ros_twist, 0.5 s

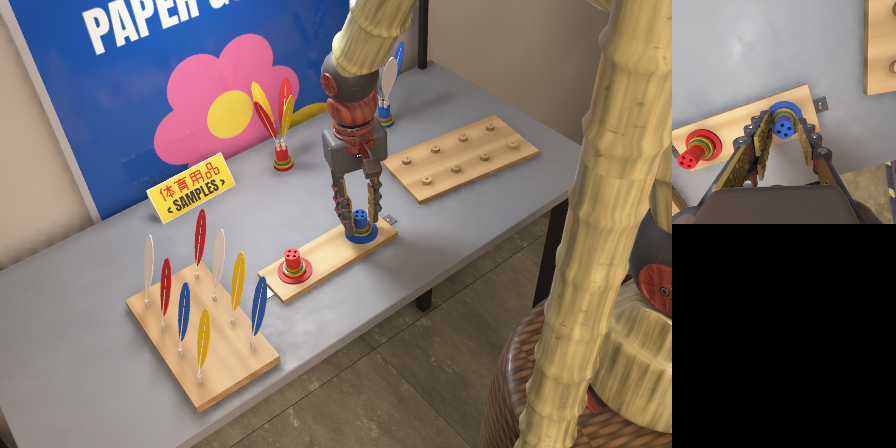R 538 166 54, 0 0 -100, 1 -100 0, 35. Base. Camera -275 441 873, 69 -20 -70, -34 -94 -7

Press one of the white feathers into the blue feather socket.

twist: {linear: {x: -0.001, y: 0.001, z: 0.017}, angular: {x: 0.00, y: -0.01, z: 0.00}}
gripper: {position: 0.022}
cmd_vel: {linear: {x: 0.000, y: 0.000}, angular: {z: 0.000}}
